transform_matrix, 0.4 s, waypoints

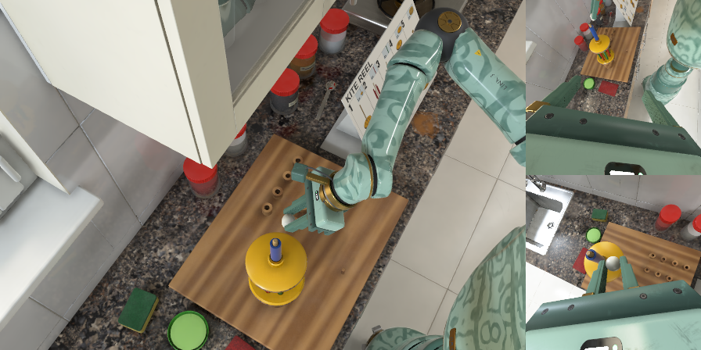R 474 -171 389, 58 10 -81, 18 -98 0, 24. L 403 261 511, 7 -74 -67, -88 27 -39, 110. Camera 441 228 1325, 10 -46 -88, -99 -14 -3
right matrix: 0.793 0.178 0.583 0.474 0.146 -0.984 0.103 -0.171 0.592 0.003 -0.806 0.389; gripper: 0.024
left matrix: -0.472 -0.879 0.069 0.403 -0.612 0.271 -0.743 0.261 0.634 -0.392 -0.666 0.511; gripper: 0.110

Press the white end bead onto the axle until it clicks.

right matrix: 0.789 0.203 0.580 0.497 0.163 -0.979 0.121 -0.132 0.593 -0.001 -0.805 0.413; gripper: 0.014
left matrix: -0.474 -0.878 0.069 0.403 -0.618 0.276 -0.736 0.260 0.627 -0.391 -0.674 0.510
